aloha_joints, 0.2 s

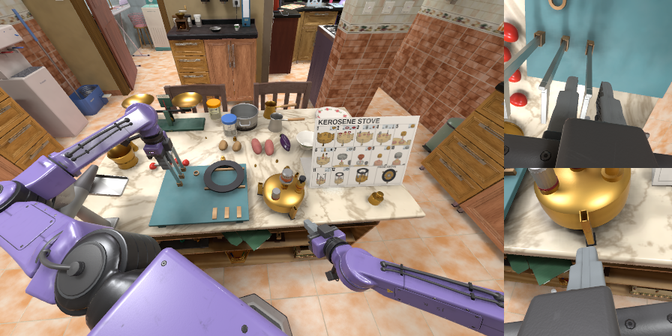R joints 91 39 54 125 -10 41 -99, 441 11 104, 53 63 -57, 77 -64 0, 0. L joints 106 106 75 105 -58 -112 -20, 355 566 181, 0 0 -100, -82 -57 0, 22. Torso joints 769. Base. Head 31 49. Camera 117 40 702, 56 34 -75, 51 -86 0
[1.852, 1.854, 1.311, 1.834, -1.010, -1.951, -0.342, 0.23, 1.593, 0.679, 0.949, 2.186, -0.180, 0.720, -1.736, 0.00, 0.769, 0.000, 0.000, 0.000, 0.541, 0.855]

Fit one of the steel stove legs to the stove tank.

[1.852, 1.852, 1.310, 1.835, -1.009, -1.951, -0.341, 0.00, 1.593, 0.679, 0.949, 2.186, -0.180, 0.720, -1.736, 0.00, 0.769, 0.000, 0.000, 0.000, 0.539, 0.855]
